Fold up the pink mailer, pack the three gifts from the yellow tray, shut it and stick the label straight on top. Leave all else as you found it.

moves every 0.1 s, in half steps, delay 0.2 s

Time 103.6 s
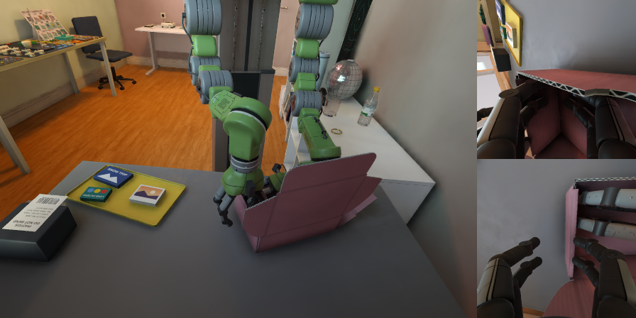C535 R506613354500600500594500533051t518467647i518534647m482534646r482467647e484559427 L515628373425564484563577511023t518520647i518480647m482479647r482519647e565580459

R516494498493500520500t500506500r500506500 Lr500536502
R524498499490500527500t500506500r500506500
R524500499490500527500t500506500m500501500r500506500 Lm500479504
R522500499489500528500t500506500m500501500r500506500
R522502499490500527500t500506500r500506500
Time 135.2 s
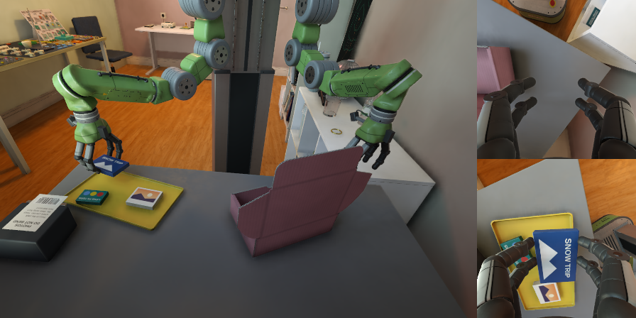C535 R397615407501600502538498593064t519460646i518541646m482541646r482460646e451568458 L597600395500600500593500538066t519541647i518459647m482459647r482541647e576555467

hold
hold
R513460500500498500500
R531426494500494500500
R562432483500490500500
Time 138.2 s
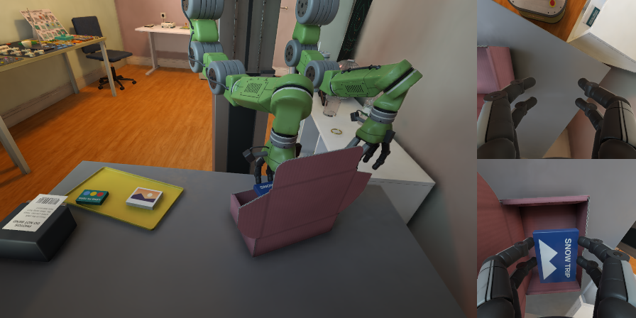C535 R529605367498600504464496593064t519460646i518541646m482541646r482460646e493553433 L597600395500600500593500538066t519541647i518459647m482459647r482541647e576555468

R498582501
R496582501
R496570501
R496556501
R497532502
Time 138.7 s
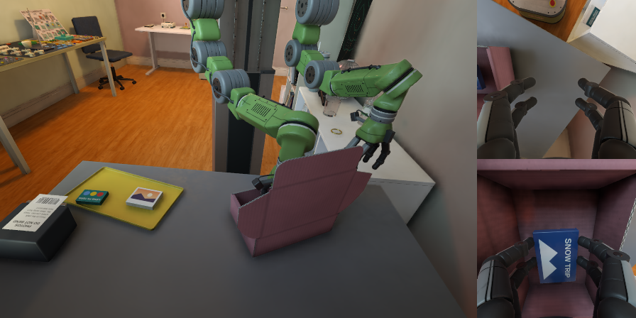C535 R533624365499600503462497592064t519460646i518541646m482541646r482460646e496559431 L597600395500600500593500538066t519541647i518459647m482459647r482541647e576555468

R498510501
hold
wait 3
R496498501
hold
hold
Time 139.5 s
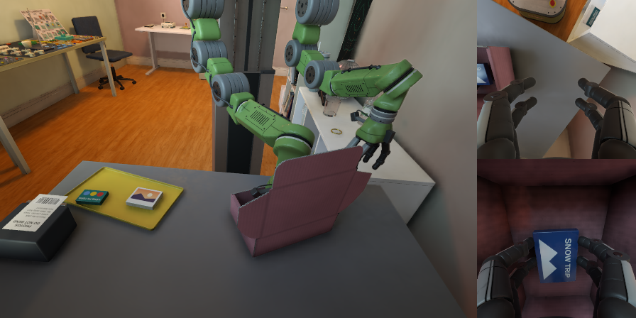C535 R533630365499600503462497592064t519460646i518541646m482541646r482460646e496561431 L597600395500600500593500538066t519541647i518459647m482459647r482541647e576555468

hold
R500500503t500505499i500491499m500492499r500509499
R500502503t500499500i500499500m500499500r500501500
R498502501i500501500m500501500r500499500
Rt500499500i500502500m500502500r500499500
Rt500498500i500502500m500502500r500498500
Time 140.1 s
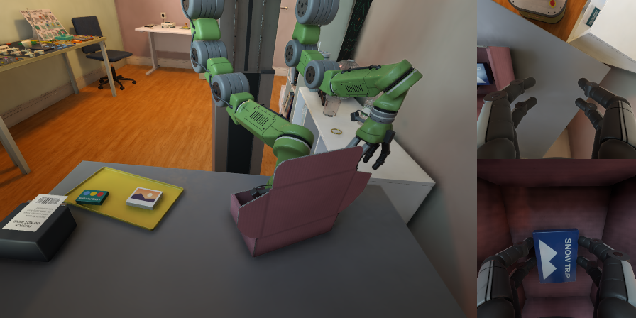C535 R533630365499600503462497592066t519459646i518541646m482542646r482460646e496561431 L597600395500600500593500538066t519541647i518459647m482459647r482541647e576555468

R498490501t500497500i500503500m500503500r500498500
R500452503t500492500i500507500m500507500r500492500
R498408501m500506500
R492382503
R482386506500502500500t500499500
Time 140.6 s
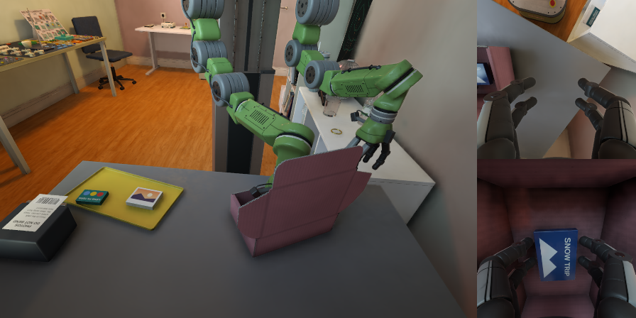C535 R533627365499600503462497592074t519455646i518545646m482546647r482456647e495560431 L597600395500600500593500538066t519541647i518459647m482459647r482541647e576555467

R446422511501510502500
R409462515501516502500
R386492521501520502500
R380502523500520500500
R378506524500522500500
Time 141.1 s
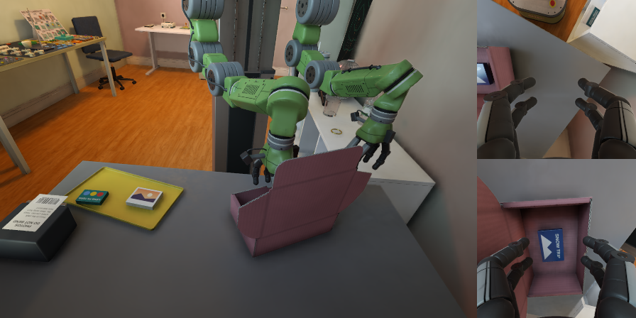C535 R523605367499600502467498594083t519450646i518550646m482549646r482450646e490554435 L597600395500600500593500538066t519541647i518459647m482459647r482541647e576555467

R380506523501522502500 L500498503
R381506521501520502500
R381506521501520502500
R380506520498522501500
R381506521498522501500
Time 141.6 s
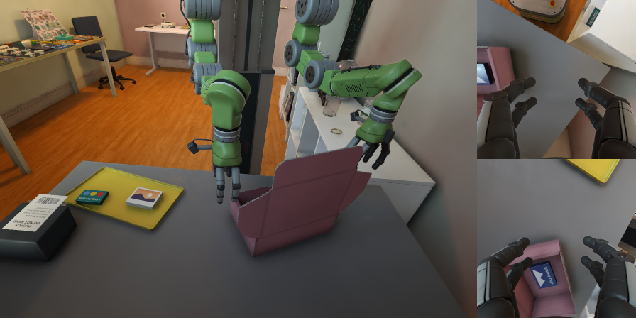C535 R493606373500600501485499599083t519450646i518550646m482549646r482450646e477559446 L597600395500600500593500538066t519541647i518459647m482459647r482541647e576555467

R381506521498520501500
R381506521501520502500
R383506520501520502500
R382506523500522503500
R382506523498522501500
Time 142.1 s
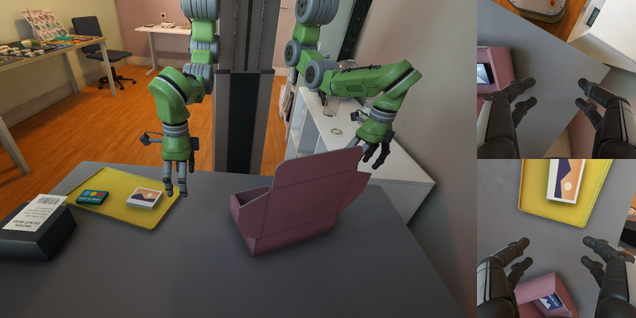C535 R463608378501600501503499600083t519450646i518550646m482549646r482450646e468561453 L597600395500600500593500538066t519541647i518459647m482459647r482541647e576555467

R390504520498520501500
R430502513
R472500506500504503500
hold
hold
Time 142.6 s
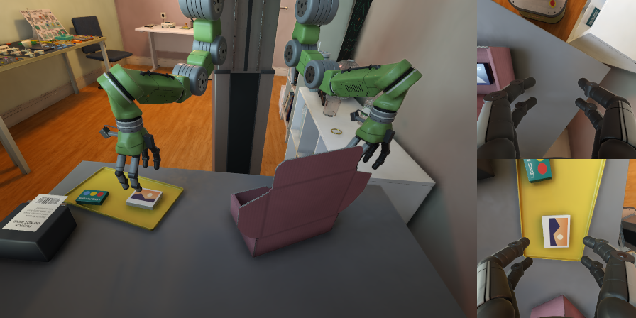C535 R436610383501600500520500598083t519450646i518550646m482549646r482450646e462562454 L597600395500600500593500538066t519541647i518459647m482459647r482541647e576555467

Re500510493
hold
hold
hold
hold
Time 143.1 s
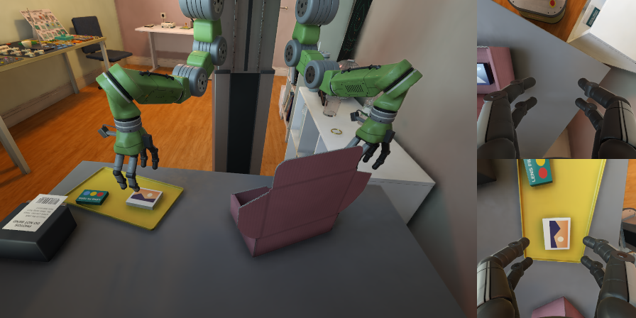C535 R435609383500600500520500598083t519450646i518550646m482549646r482450646e462563454 L597600395500600500593500538066t519541647i518459647m482459647r482541647e576555467

hold
R502500503
hold
hold
R501498502
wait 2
R500536503
R498570504
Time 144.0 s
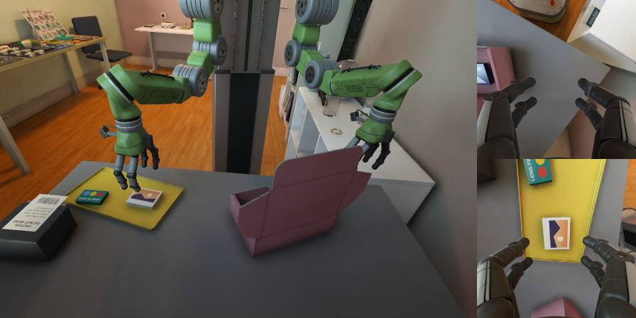C535 R436610383500600500520500598083t519450646i518550646m482549646r482450646e462563454 L597600395500600500593500538066t519541647i518459647m482459647r482541647e576555467

R498584504
R498570501
R498558501
R500546503
R500526503
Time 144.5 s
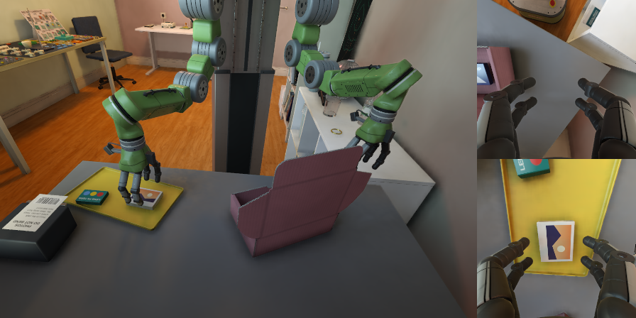C535 R435624383500600500520500598083t519450646i518550646m482549646r482450646e462569455 L597600395500600500593500538066t519541647i518459647m482459647r482541647e576555467

hold
hold
hold
R501500502t500507500i500494500m500494500r500506500
Rt500512500i500488500m500488500r500512500
Rt500512500i500487500m500488500r500512500
